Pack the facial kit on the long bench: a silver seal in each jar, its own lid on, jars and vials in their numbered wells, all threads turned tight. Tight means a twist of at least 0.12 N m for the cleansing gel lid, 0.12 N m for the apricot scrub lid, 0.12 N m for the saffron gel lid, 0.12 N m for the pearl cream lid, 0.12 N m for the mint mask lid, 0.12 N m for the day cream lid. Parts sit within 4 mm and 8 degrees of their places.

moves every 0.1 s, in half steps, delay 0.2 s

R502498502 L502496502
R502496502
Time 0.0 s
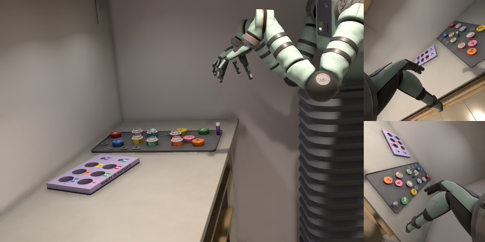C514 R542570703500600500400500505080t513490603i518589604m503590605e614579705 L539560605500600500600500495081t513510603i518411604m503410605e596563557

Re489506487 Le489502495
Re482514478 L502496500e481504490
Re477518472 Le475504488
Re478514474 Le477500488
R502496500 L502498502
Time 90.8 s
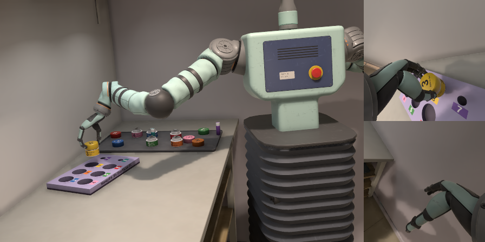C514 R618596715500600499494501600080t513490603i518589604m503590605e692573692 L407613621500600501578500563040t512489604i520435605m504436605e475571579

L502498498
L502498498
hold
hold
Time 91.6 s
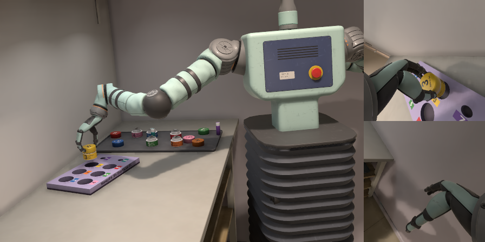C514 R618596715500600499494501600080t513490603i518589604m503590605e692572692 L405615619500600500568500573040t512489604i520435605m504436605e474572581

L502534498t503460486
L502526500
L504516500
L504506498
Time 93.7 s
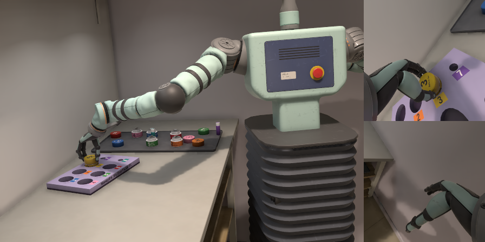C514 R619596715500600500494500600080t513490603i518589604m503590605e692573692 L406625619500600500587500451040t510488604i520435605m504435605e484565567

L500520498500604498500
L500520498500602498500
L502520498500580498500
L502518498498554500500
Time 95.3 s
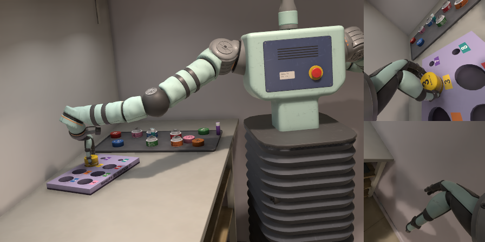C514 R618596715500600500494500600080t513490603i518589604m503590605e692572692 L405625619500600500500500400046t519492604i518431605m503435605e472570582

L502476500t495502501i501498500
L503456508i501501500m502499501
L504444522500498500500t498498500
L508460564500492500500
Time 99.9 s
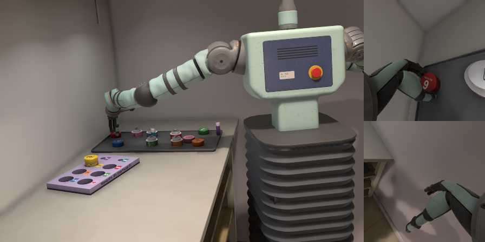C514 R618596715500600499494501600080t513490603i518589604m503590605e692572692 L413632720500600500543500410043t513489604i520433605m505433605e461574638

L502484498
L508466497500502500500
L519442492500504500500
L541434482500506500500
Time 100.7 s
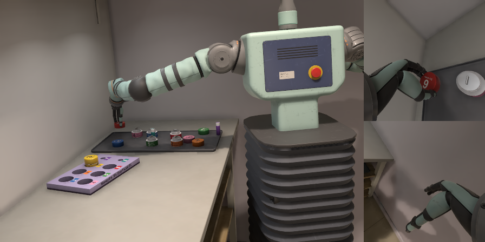C514 R618596716500600499494501600080t513490603i518589604m503590605e692572692 L421618717499600500538500408041t513487604i520433605m505434605e457566627

L621492457500518498500
L623496457500518498500
L623498457500516498500e510508457
L617498457500514498500
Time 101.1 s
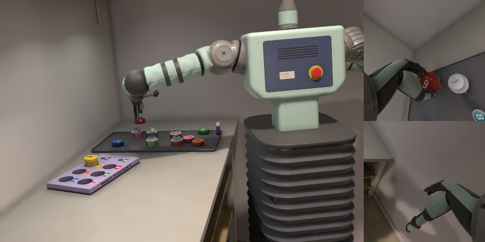C514 R618596715500600499494501600080t513490603i518589604m503590605e692572692 L446615708499600500527501404041t513487604i520433605m505434605e456558613

L609498460500512498500
L593498465500510498500
L572500473500508498500
L547504482500506498500
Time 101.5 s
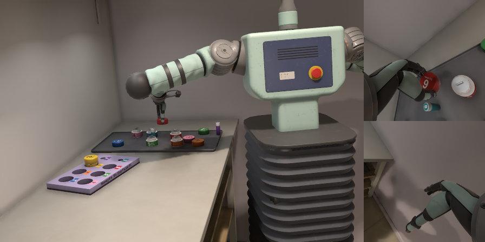C514 R618596715500600500494500600080t513490603i518589604m503590605e692572693 L471615699499600501517501401041t513487604i520433605m505434605e458560604

L523504492
L508502497
hold
hold
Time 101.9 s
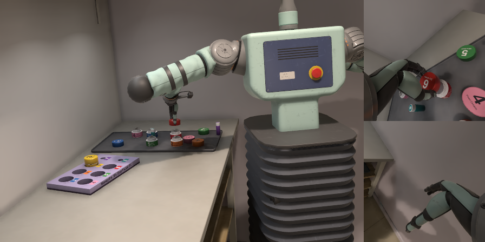C514 R618596715500600499494501600080t513490603i518589604m503590605e692572693 L482616695499600501513501401041t513487604i520433605m505434605e460563603

hold
L500502496
L499508494
L499520494
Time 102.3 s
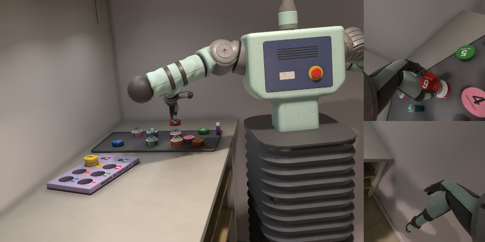C514 R618596715500600499494501600080t513490603i518589604m503590605e692572693 L482616695500600501513501401041t513487604i520433605m505434605e460563603

L500528496
L500528498
L502522498
L502514500
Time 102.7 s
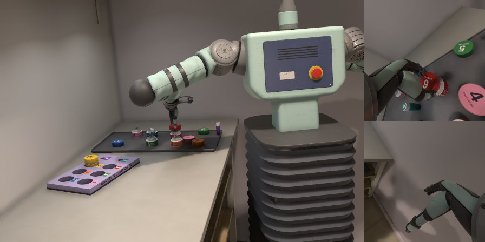C514 R618596715500600499494501600080t513490603i518589604m503590605e692572693 L482622695500600500513500401041t513487604i520433605m505434605e461566602

L502506500
Lt505461485
hold
hold
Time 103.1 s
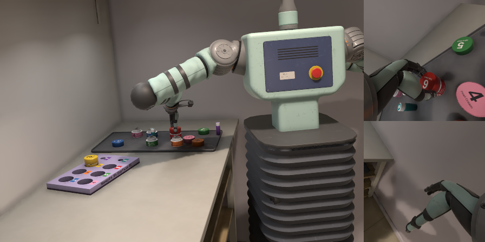C514 R618596715500600500494500600080t513490603i518589604m503590605e692572693 L482625695500600501513501401041t512487604i520433605m505434605e462569602

hold
L502504498
L502508498498502500500
L500510498498510500500
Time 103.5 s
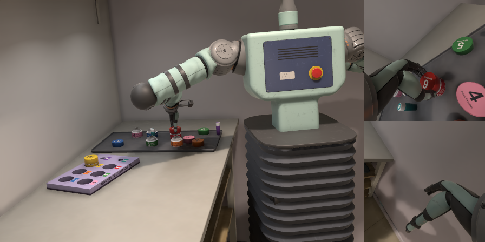C514 R618596715500600499494501600080t513490603i518589604m503590605e692572692 L482625695500600501512501401041t513487604i520433605m505434605e462569602

L500510498500522500500
L502512496498550498500e479446516
L502512496498576498500e466400549
L498512496498582500500e470396565
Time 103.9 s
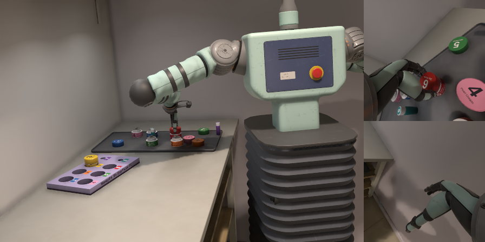C514 R618596715500600500494500600080t513490603i518589604m503590605e692573692 L482625695500600501499501400041t513487604i520433605m505434605e461566603

L492512499498578502500e489478535
L492512499498582500500e503556516
L496510498500592498500
L498512498500598498500
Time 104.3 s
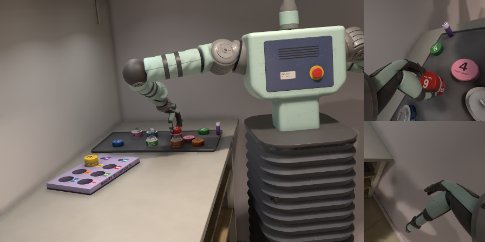C514 R619597715500600499494501600080t513490603i518589604m503590605e692573692 L482625695499600500442499418041t516487604i520433605m505435605e455550612

L498512498498600500500
L498510498498600500500
L498510498498600500500
L498510498500600502500
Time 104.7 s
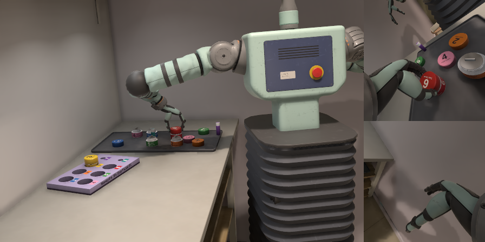C514 R618596715500600500494500600080t513490603i518589604m503590605e692573692 L482625696500600500402500478041t516487604i520433605m505434605e456561622

L496510498500600502500
L496510498498584500500
L496510498498560500500
L498510498500536502500
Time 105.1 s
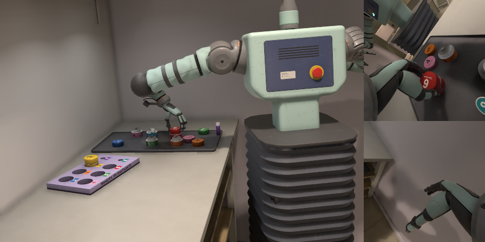C514 R619596715500600500494500600080t513490603i518589604m503590605e692572692 L482625696500600500413500550041t516487604i520433605m505434605e457565638

L496510498500516502500
L496510498
hold
hold
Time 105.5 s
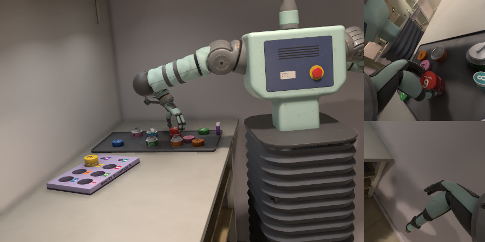C514 R619596715500600500494500600080t513490603i518589604m503590605e692572692 L483625696500600500427500568041t516487604i520433605m505434605e459565644

L496502498
L496492498500496500500
L493468493502474500500
L488444483502450500500
L479440464500434500500
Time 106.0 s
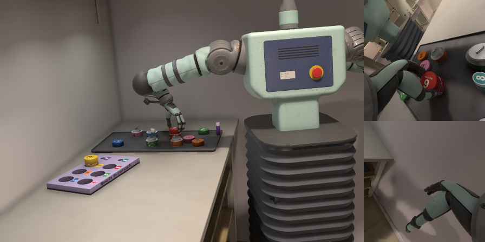C514 R618596716500600499494501600080t513490603i518589604m503590605e692573692 L482625696500600500426500567041t516487604i520433605m505435605e458565644

L469444451500424498500e483422407
L465458449500420500500e493434400
L465472451500422500500e504480393
L463480449500418498500e515514380
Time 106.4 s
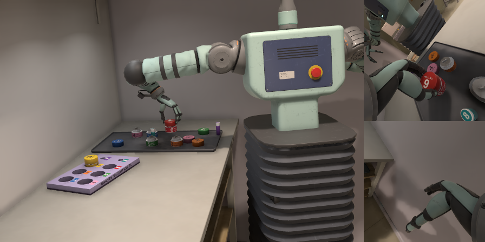C514 R618596715500600500494501600080t513490603i518589604m503590605e692572692 L477613689500600500403500526041t516487604i520433605m505435605e454550628

Re502496500 L457484442500410500500e529520373
L456488440498408500500
L458490440500408500500e548526385
L459492442500408500500e562546392
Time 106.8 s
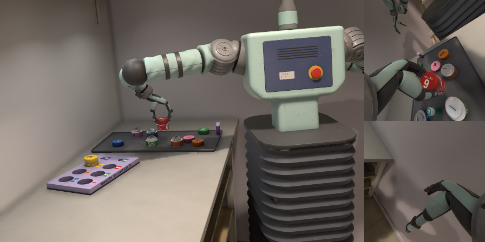C514 R618596716500600499494501600080t513490603i518589604m503590605e692572692 L468609679500600501407500462041t516487604i520433605m505435605e457549602

L459494444500406500500e572558405
L459498446500406500500e577562421
L461498445500406500500e579564439
L461498443498406500500e572550451
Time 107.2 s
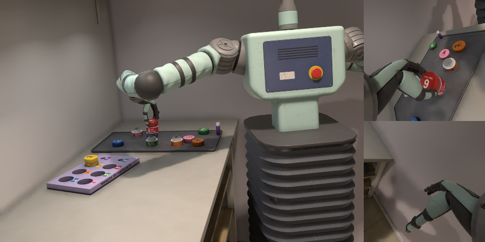C514 R618596715500600499494501600080t513490603i518589604m503590605e692572693 L458607666500600501455500411041t516487604i520433605m505435605e471558578

L459498444500408500500e567550466
L459498444500408500500e556536475
L459498442498408500500e544520478
L456498440498408500500e529512487
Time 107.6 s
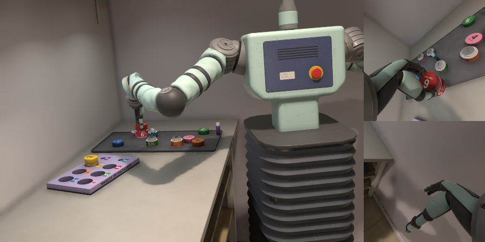C514 R618596715500600499494501600080t513490603i518589604m503590605e692572693 L448607654500600501526501403041t516487604i520433605m505435605e487570567

L452498438500408500500e520514494
L452500438498414502500
L455500442498422500500
L463502451498436500500
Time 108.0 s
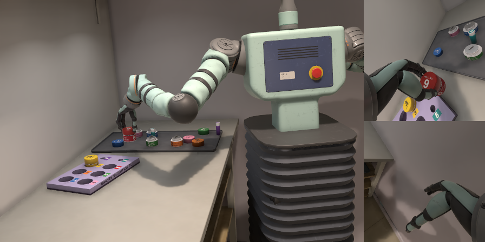C514 R618596715500600500494501600080t513490603i518589604m503590605e692572692 L438607640501600501582500443041t516487604i520433605m505435605e494573563

L472506462498454500500
L484508477498472500500
L493504491498488500500
L500500498498496500500
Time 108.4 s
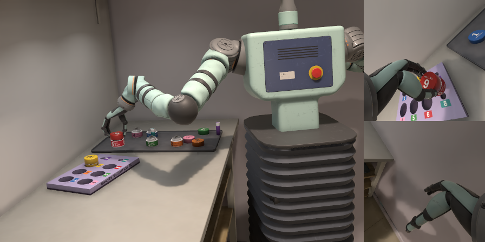C514 R618596715500600499494501600080t513490603i518589604m503590605e692572692 L429608629500600501599500489041t516487604i520433605m505435605e494574564

L502498500
hold
hold
B498501500
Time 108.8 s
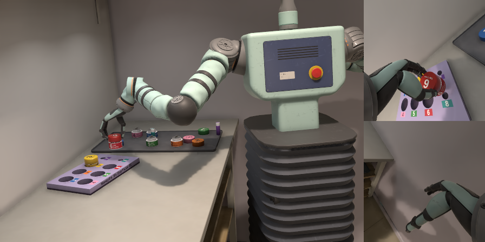C514 R618596715500600499494501600080t513490603i518589604m503590605e692572692 L428609628500600500600500495041t516487604i520433605m505435605e493575565

B488504500
B474508500
B464512500
B462512500
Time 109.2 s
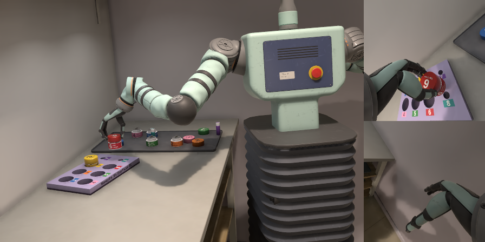C514 R618597714500600499494501600080t513490603i518589604m503590605e691572690 L428609626500600499600500495041t516487604i520433605m505435605e492575563

B470510500
B484505500
hold
hold
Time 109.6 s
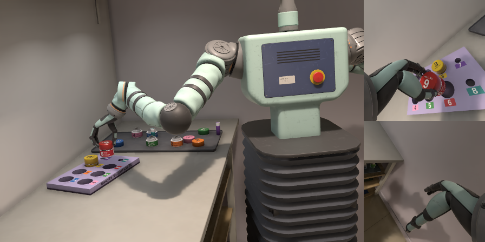C514 R613595694500600501494499600080t513490603i518589604m503590605e687572675 L423609607500600501600500495041t516487604i520433605m505435605e489575547

hold
hold
hold
hold
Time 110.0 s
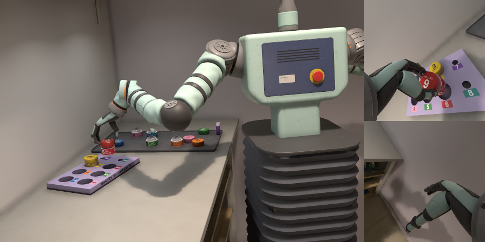C514 R614597698500600499494501600080t513490603i518589604m503590605e687572674 L424609611500600499600500495041t516487604i520433605m505435605e488575547

hold
hold
hold
hold
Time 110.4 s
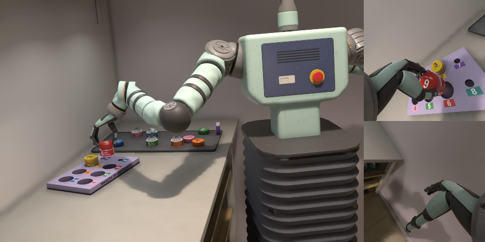C514 R613596697500600500494500600080t513490603i518589604m503590605e687572674 L423609609500600500600500495041t516487604i520433605m505435605e488575547

hold
L504502496500494500500
L504512496500484500500
L504528498500464500500
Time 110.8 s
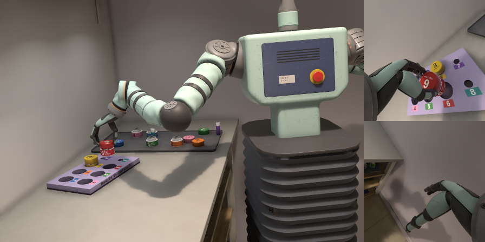C514 R613596697500600499494501600080t513490603i518589604m503590605e687572674 L424609610500600500600500496041t516487604i520433605m505435605e488575547

L504542498500450500500
L504544500500460500500
L502538500500478500500
L502530498
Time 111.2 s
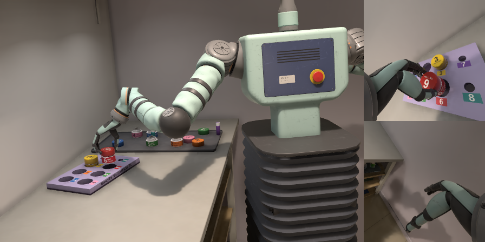C514 R613596697500600499494501600080t513490603i518589604m503590605e687572674 L424617609500600500597500523041t516487604i520433605m505435605e487580551

L502522498
L502512498
L502504498
hold
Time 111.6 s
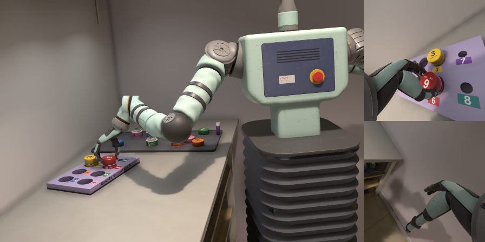C514 R613596697500600500494501600080t513490603i518589604m503590605e687572674 L424624609500600500596500529041t516487604i520433605m505435605e488585554

L502498500
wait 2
L502508500
L502516500
L500518498500510500500
